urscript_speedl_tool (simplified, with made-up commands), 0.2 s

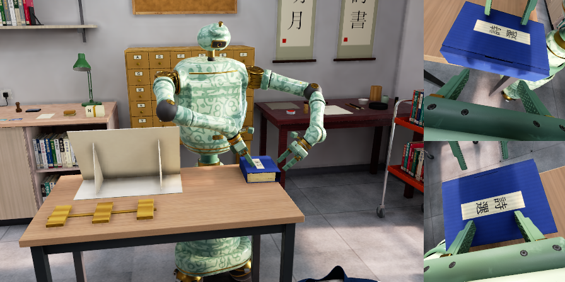R 173 603 1587, 55 84 6, 9 1 -100, 74. L 327 627 1601, -73 68 -6, -9 -1 100, 91. Base. Camera 672, 0 30 95, 100 1 0

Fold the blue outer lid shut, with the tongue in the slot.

right: speedl(in_tool([0.000, 0.002, -0.089, 0.01, 0.02, 0.01]), a=5)
right: rq_move(74)
left: speedl(in_tool([-0.023, 0.003, 0.065, 0.00, -0.29, -0.01]), a=5)
left: rq_move(44)
set_base([0.000, 0.000, 0.00])
